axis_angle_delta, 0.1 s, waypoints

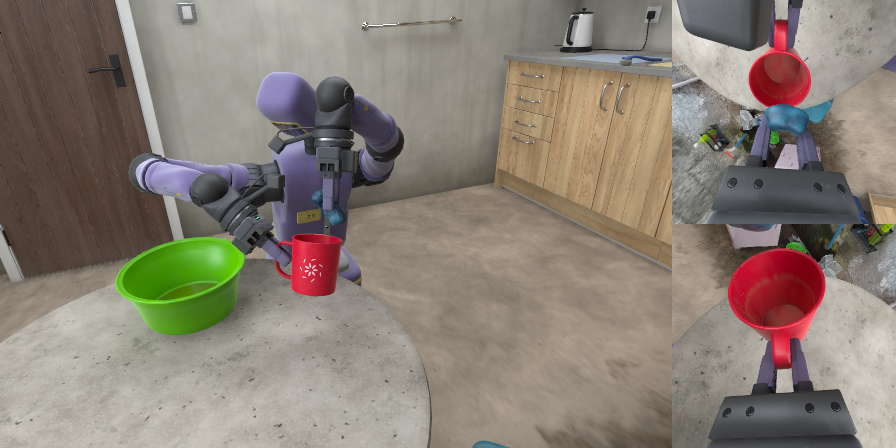R 471 -155 145, 51 59 -63, 86 -41 31, 14. L 473 -65 234, 28 -18 -94, -81 49 -33, 26. Camera 1130 -261 525, -86 27 -44, 32 95 -5

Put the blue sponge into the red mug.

right position: -0.1 1.4 -0.6; rotation: 0.29 0.86 -0.42 2.4; gripper: 0.1
left position: 0.3 -0.5 -0.4; rotation: -0.55 0.50 0.67 8.2; gripper: 2.4
